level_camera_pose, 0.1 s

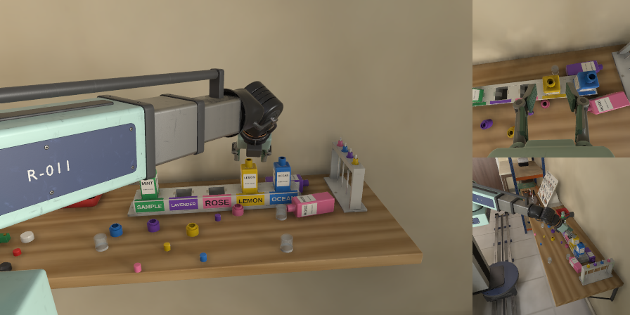R 24 380 877, -6 74 67, 100 7 1, 53. Camera 530, -1 40 92, 100 3 0
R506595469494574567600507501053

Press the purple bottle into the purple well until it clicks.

R514590473490583556594525479046
